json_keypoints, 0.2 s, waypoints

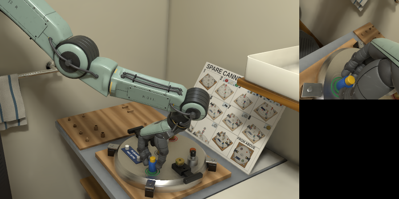R 98 -502 94, 0 0 -100, 54 84 0, 20, tips 19 35 149, 31 74 150, 8 73 151, -13 48 79. Base. Camera -766 -605 696, 90 13 -41, 15 -99 3
{"arm": {"points": [98.7, -501.3, 213.5, 87.5, -518.4, 93.6, 109.0, -484.9, 93.5], "thumb": [19.2, 34.8, 149.0], "index": [31.4, 74.3, 150.3], "middle": [8.0, 73.0, 150.7], "ring": [-13.2, 48.4, 79.3]}, "base": [0.0, 0.0, 0.000]}

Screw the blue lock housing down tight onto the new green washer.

{"arm": {"points": [98.5, -501.6, 213.2, 90.9, -509.9, 93.2, 105.0, -493.7, 93.1], "thumb": [21.2, 54.7, 142.9], "index": [29.8, 66.7, 147.2], "middle": [8.0, 65.1, 146.2], "ring": [-13.2, 48.4, 75.3]}, "base": [-0.3, 0.0, -0.001]}
